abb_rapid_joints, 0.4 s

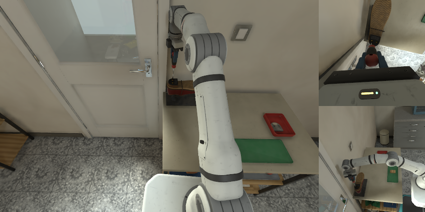R joints -11 49 52 0 78 80, 751 135 342, 3 0 -100, -93 -37 -3, 31. Torso joints 594. Base. Head 5 50. Camera -1 156 820, 64 5 -77, 8 -100 0
MoveAbsJ [-11.2,49.2,51.5,-0.4,77.6,79.8], vmax, fine, tool0;
g_MoveTo 31.1;
Set_torso [593.9];
Set_base [0.0,0.0,0.0];
Set_head [4.6,50.4];

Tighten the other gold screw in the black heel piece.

MoveAbsJ [-11.0,50.1,50.7,-0.2,77.9,107.7], vmax, fine, tool0;
g_MoveTo 21.8;
Set_base [0.1,0.0,0.0];
Set_head [4.7,50.3];
